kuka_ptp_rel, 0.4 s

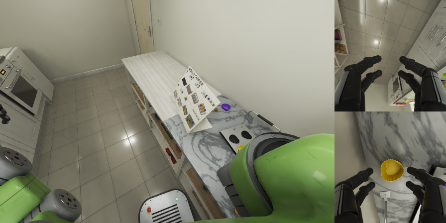R joints 89 62 15 16 142 115 -47, 92 -824 72, 0 1 -100, -18 98 1, 72, tips 18 -44 147, 18 44 146, -18 44 147, -18 -44 147. L joints 38 41 68 21 56 -143 -44, 555 562 326, 27 21 -94, -47 88 6, 38, tips 18 27 146, 18 -27 147, -18 -26 146, -18 26 146. Torso joints 700. Base. Head -17 49. Camera 106 -25 684, 63 -19 -75, -29 -96 0

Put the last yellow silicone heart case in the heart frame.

R: PTP_REL {A1 0.12, A2 0.08, A3 -2.25, A4 0.94, A5 0.97, A6 -1.76, A7 0.82}
R: GRIP(72.4)
L: PTP_REL {A1 -0.01, A2 -0.26, A3 0.37, A4 0.01, A5 0.12, A6 -0.17, A7 0.13}
L: GRIP(38.0)
